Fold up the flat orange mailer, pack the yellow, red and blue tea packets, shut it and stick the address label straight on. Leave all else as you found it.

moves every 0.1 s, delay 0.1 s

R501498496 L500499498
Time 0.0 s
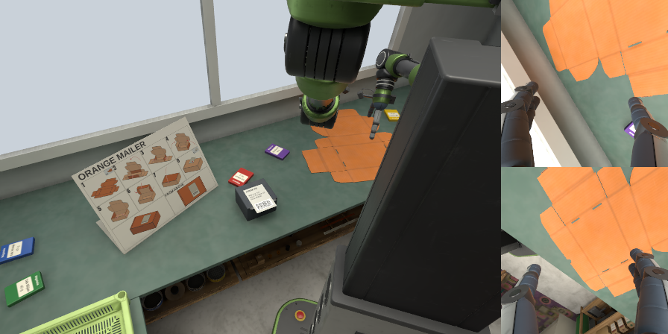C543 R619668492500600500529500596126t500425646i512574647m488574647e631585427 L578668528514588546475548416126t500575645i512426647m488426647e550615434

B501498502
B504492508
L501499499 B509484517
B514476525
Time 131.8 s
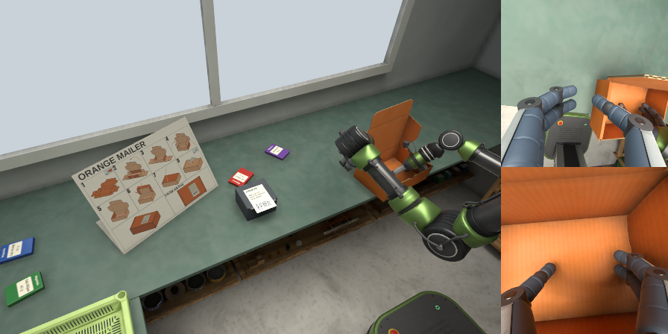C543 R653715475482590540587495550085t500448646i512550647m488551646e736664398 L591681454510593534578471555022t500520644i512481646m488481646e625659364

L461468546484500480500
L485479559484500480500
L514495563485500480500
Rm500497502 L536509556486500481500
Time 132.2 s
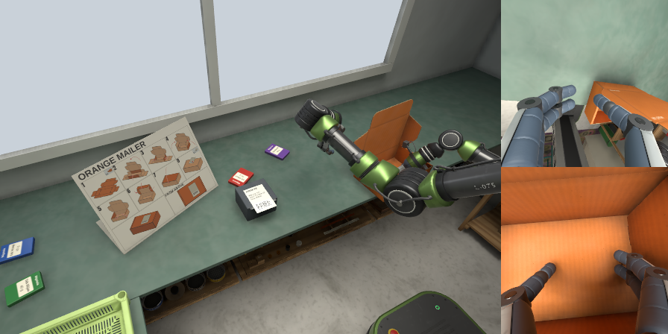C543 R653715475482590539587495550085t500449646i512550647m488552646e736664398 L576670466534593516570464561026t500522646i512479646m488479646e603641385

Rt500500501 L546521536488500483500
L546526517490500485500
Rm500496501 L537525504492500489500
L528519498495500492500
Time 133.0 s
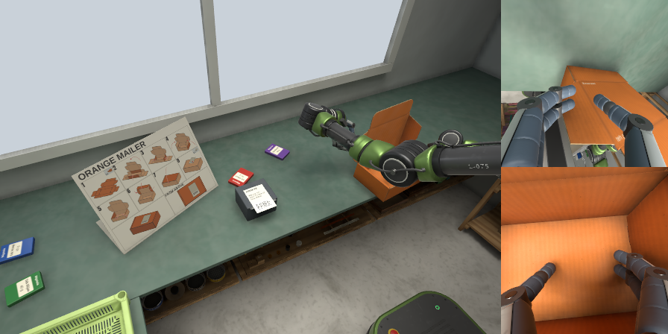C543 R653714475482590539587495550085t500448646i512550647m488551647e736664398 L597679476560580503556455570026t500522646i512479646m488479646e606639391

L514506462509486491500
Rt500501500 L516510463510487491500
Rt500501500 L520512469511487490500
Rt500501500 L525514475512486490500
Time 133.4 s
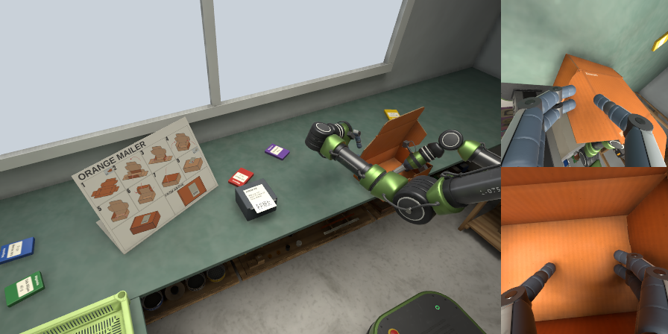C543 R653714475482590539587495550085t500448646i512550647m488551647e736664398 L601680466565574519543445572025t500522646i512479646m488481646e613650378

Rt500500501m500497500 L529514486513484489500m500496501
Rt500500501 L532513497514484487500m500495502
L530511509514484486500
Rm500496501 L528510519514484485500m500499500
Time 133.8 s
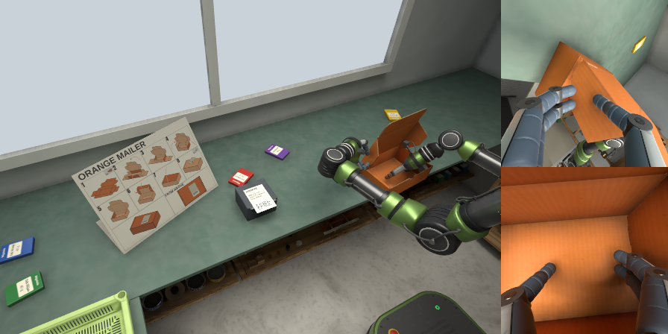C543 R653715475482590539587495550085t500449645i512550647m488552646e736664398 L609684460568562540523431568024t500520645i512479646m488479646e625659363

Rt500499500 L523508527514484486500t500504501m500501499
Rm500495501 L516504532514484486500
L510500534513485486500m500501500
L504496536511486487500t500504501
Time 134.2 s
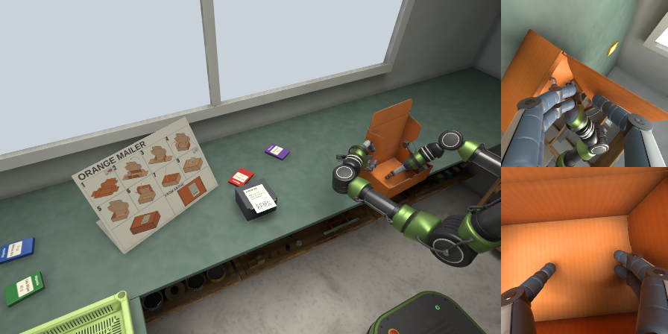C543 R653715475482590540587495550086t500448645i512550647m488551646e736664398 L616685468568542560500418558025t500520645i512479646m488478646e632662358

L499493533508489490500t500505501
Rt500500501m500496502 L496492529
L495495520502496497500t500504501
L497498509
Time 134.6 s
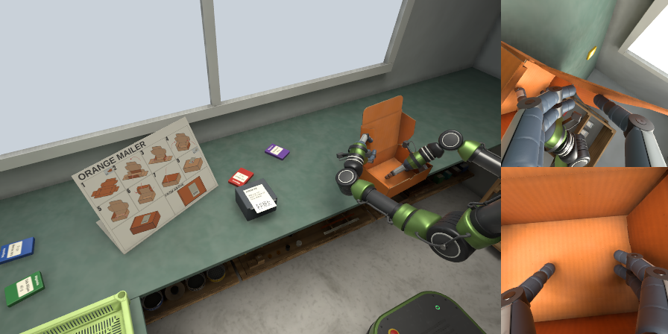C543 R653715475482590540587495550086t500448645i512550647m488551646e736663398 L617683478564527572483414548026t500522645i512479646m488479647e631661361

L501504493498501502500t500501501
L505509479497504505500t500498500
L504511470494508508500m500501500
L501510467491511511500t500497499m500500499
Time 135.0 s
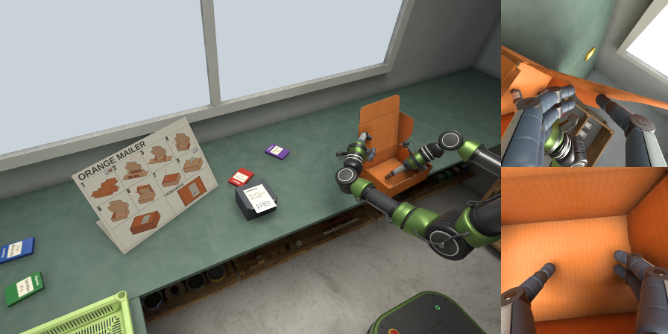C543 R653715475483590540587495549086t500448645i512550647m488551647e736663398 L617683478564529572484414549029t500525646i512478647m488479647e632661361

L496506468488513512500m500499500
L491502470487514513500m500499500
L486498473486515513500t500499500
Rt500501501 L481496476487515513500
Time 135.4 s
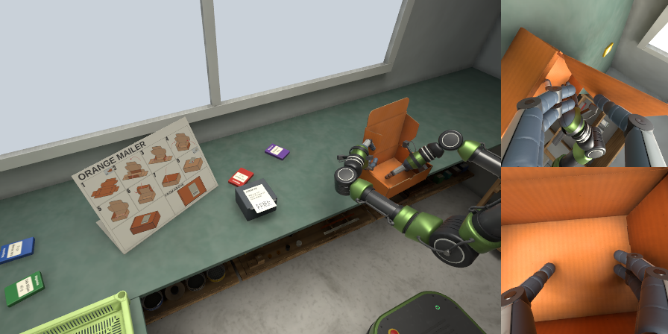C543 R653715475483590540587495549086t500448645i512550647m488551647e736663398 L616686467567544560501419558026t500522645i512478647m488479646e632662358

L473495480488513512500
L469495483490510510500t500501500
L475496489493507506500
L486498494
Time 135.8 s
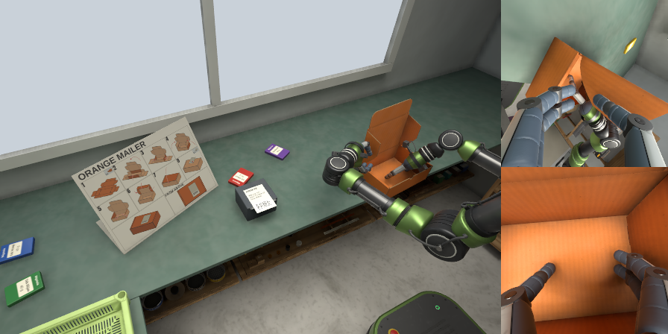C543 R653714475482590540587495549086t500448646i512550647m488551647e736663398 L609685460568560543521429567026t500521645i512478647m488479646e626660361

hold
Rm500496501
hold
hold
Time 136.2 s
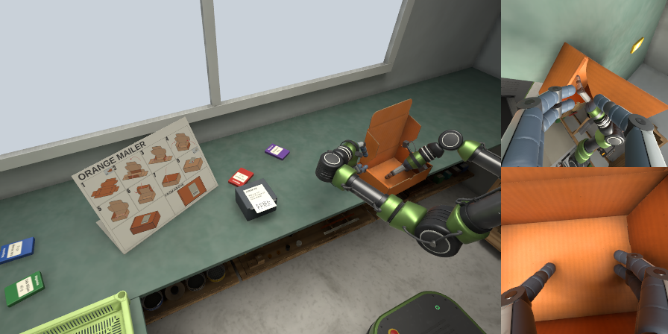C543 R653714475482590540587495549085t500448646i512550647m488551647e736663398 L605684458568562538524431568027t500522645i512478647m488479646e623659363

L490481497499498495500t500509500i500491500m500491500
Rm500496500 L480461493499497489500t500517500i500484500m500484500
L471445491499496485500t500515500
L468440492498496483500
L466438494498495482500
